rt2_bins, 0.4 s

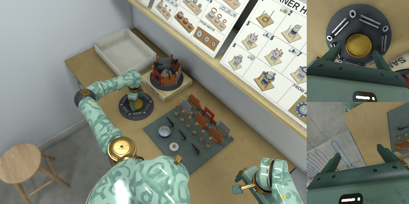R 402 -88 323, 0 0 -100, 0 100 0, 110. L 286 641 41, 0 0 -100, 67 75 0, 94. Base. Camera 21 -150 1169, 25 53 -81, 90 -45 -1

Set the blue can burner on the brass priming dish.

0 128 128 128 128 128 128 0 139 83 154 128 128 135 44 128 128 128
